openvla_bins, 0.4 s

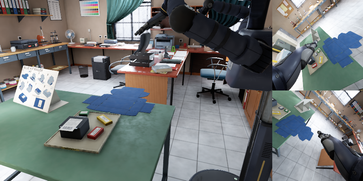R 398 -419 1335, 1 93 37, -94 -12 33, 28, tips 56 104 74, 26 140 101, 4 153 102, -18 145 98, -39 120 89. L 102 -294 1004, 2 92 39, 93 13 -35, 28, tips 55 -104 74, 26 -140 101, 5 -153 102, -17 -145 98, -40 -124 84. Base. Camera 1425, -1 -93 -37

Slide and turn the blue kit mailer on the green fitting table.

128 128 128 128 128 128 75 128 128 128 128 128 128 128 128 128 128 128 128 128 128 128 92 142 172 148 147 136 75 128 128 128 128 128 128 128 128 128 127 129 129 128 129 129 128 128 128
